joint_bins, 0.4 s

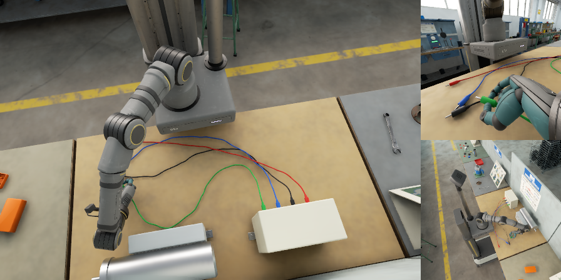R joints 37 78 14 51 153 -111 54, 329 -259 33, -65 -40 -64, -52 85 0, 3, tips 15 26 90, 16 47 92, 5 37 54. Torso joints 578. Base. Camera 617 35 918, -41 5 -91, 19 98 -3

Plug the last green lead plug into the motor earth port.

134 93 131 184 127 145 133 0 129 132 127 129 125 126 128 129 127 128 128 128 128
